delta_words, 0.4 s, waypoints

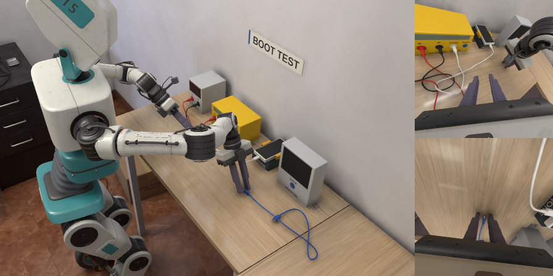R 126 1093 1044, 25 90 -35, 81 0 58, 24. L -54 987 1232, 67 69 -28, 20 -53 -82, 30. Base. Camera 1109, 0 63 77, 100 0 0

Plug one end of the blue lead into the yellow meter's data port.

R right 1 down 1 near 1 close 24 L right 0 B500500500
